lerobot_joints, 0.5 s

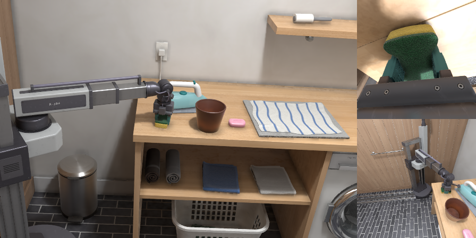R joints 12 102 116 0 -90 -59, 656 -123 18, 0 1 -100, 74 -68 0, 48. Torso joints 651. Base. Camera -384 -1701 1077, 51 71 -48, 83 -55 7
{"j1.pos": 11.5, "j2.pos": 102.3, "j3.pos": 116.2, "j4.pos": 0.3, "j5.pos": -90.0, "j6.pos": -58.9, "grip.pos": 51, "t1.pos": 651.1, "forward.pos": 0.0, "left.pos": 0.0, "turn_left.pos": 0.0}

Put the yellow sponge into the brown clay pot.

{"j1.pos": 11.5, "j2.pos": 102.5, "j3.pos": 116.4, "j4.pos": 0.2, "j5.pos": -89.9, "j6.pos": -58.9, "grip.pos": 49, "t1.pos": 691.5, "forward.pos": 0.0, "left.pos": 0.0, "turn_left.pos": 0.0}
